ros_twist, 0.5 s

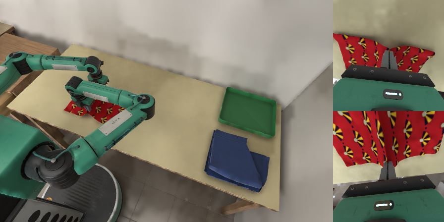R 442 -20 95, -1 0 -100, 3 -100 0, 2. L 604 -17 94, 0 0 -100, 3 -100 0, 2. Base. Camera 27 -628 1006, 52 16 -84, 34 -94 4

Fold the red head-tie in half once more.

right_twist: {linear: {x: 0.002, y: -0.037, z: 0.100}, angular: {x: -0.01, y: 0.00, z: 0.02}}
right_gripper: {position: 0.001}
left_twist: {linear: {x: 0.002, y: -0.038, z: 0.100}, angular: {x: -0.02, y: 0.00, z: 0.00}}
left_gripper: {position: 0.000}
cmd_vel: {linear: {x: 0.000, y: 0.000}, angular: {z: 0.000}}
